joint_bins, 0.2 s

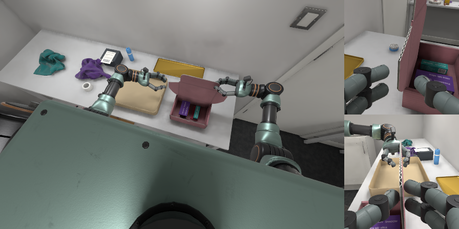R joints 24 10 63 87 -94 -4, 556 -91 266, 0 98 -20, 100 0 0, 4, tips 0 -11 146, 12 11 147, -12 11 147. L joints 14 21 65 93 -81 -8, 544 201 186, 25 -91 -34, -96 -26 0, 28, tips 0 23 145, 12 -22 146, -12 -22 146. Torso joints 845. Base. Head 17 68. Camera 129 17 822, 35 11 -93, 29 -96 0

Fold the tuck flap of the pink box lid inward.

128 128 128 128 128 128 0 128 130 128 128 126 128 128 126 128 128 128 128 128 128 128 56 128 128 128 128 128 128 128 128 128 128 128 128 128 128 128
